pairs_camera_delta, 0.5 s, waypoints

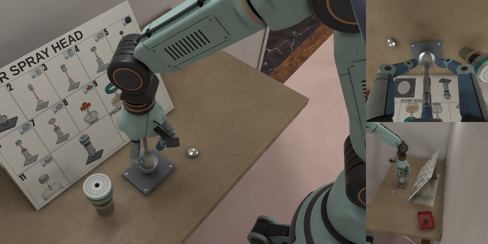R -81 57 827, 0 61 79, -97 20 -15, 45, tips 0 -31 146, 27 15 147, -27 15 147. Base. Camera 790, 0 -61 -79

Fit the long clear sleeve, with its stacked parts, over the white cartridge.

position x=-11 y=-47 z=-80 rotation rx=+0.0 ry=+0.1 rz=-0.2 grip=+21 thumb thumb_x=+0 thumb_y=-11 thumb_z=+0 index index_x=+9 index_y=+5 index_z=+0 middle middle_x=-9 middle_y=+5 middle_z=+0 | base forward=+0 left=+0 turn_left=+0.0
